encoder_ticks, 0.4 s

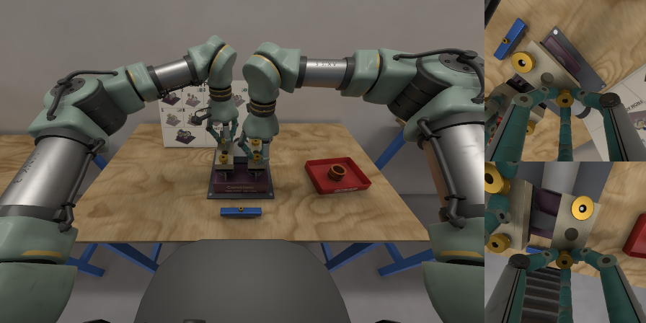R joints 108 20 -95 99 -107 107 -32, 468 -47 187, 0 0 -100, -24 -97 0, 24, tips 0 -20 146, 16 9 146, -17 11 146. L joints 100 16 -86 79 -124 122 98, 547 59 186, 0 0 -100, 24 97 0, 23, tips 0 19 146, 17 -10 147, -17 -9 146. Torso joints 292. Base. Head 0 45. Camera 108 0 529, 70 0 -71, 0 -100 0
3278,2276,966,3177,826,3267,1683,24,0,-20,146,16,9,146,-17,11,146,3184,2235,1072,2951,633,3436,3163,23,0,19,146,17,-10,147,-17,-9,146,292,0,0,2048,2049,2561

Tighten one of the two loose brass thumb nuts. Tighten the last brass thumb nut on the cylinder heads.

3230,2278,1034,3178,749,3347,2376,7,0,-8,141,2,2,139,-2,0,138,3226,2238,1000,2951,726,3360,2477,6,0,5,139,-3,2,134,2,1,135,292,0,0,2048,2050,2560
